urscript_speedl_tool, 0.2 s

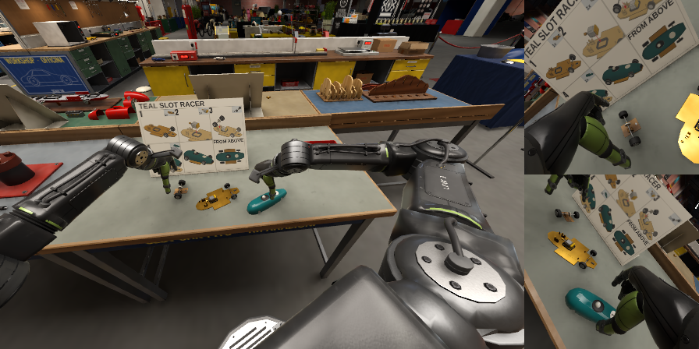R 8 451 407, 0 100 -1, -55 1 84, 49, tips 15 3 125, 15 90 125, 6 43 74, -10 40 66, -21 39 60. L -329 450 453, -1 100 -1, 14 -1 -99, 72, tips 15 12 123, 15 -105 124, 6 -43 74, -10 -40 66, -22 -39 59. Base. Head -30 43. Camera 528, 0 69 73, 100 0 0

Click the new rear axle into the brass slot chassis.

speedl(in_tool([-0.040, -0.025, 0.052, 0.00, -0.02, -0.01]), a=5) # right
rq_move(124) # right
set_thumb([0.000, 0.000, 0.000]) # right
set_index([0.000, 0.000, 0.000]) # right
set_middle([0.000, 0.000, 0.000]) # right
set_ring([0.000, 0.000, 0.000]) # right
set_little([0.000, 0.000, 0.000]) # right
speedl(in_tool([0.027, -0.035, 0.055, 0.00, 0.00, 0.00]), a=5) # left
rq_move(65) # left
set_thumb([0.000, 0.000, 0.000]) # left
set_index([0.000, 0.000, 0.000]) # left
set_middle([0.000, 0.000, 0.000]) # left
set_ring([0.000, 0.000, 0.000]) # left
set_little([0.000, 0.000, 0.000]) # left
set_base([0.000, 0.000, 0.00])
set_head([0.00, 0.00])
